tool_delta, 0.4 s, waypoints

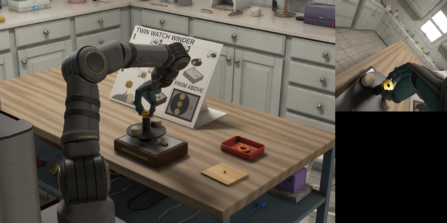R -61 604 1520, 1 100 0, -75 1 66, 21, tips 12 22 104, 20 56 105, 4 56 104. Base. Camera 732, 0 37 93, 100 0 0

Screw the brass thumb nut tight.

R500501500500501617485t502516495i499492498m501494498 B500500500
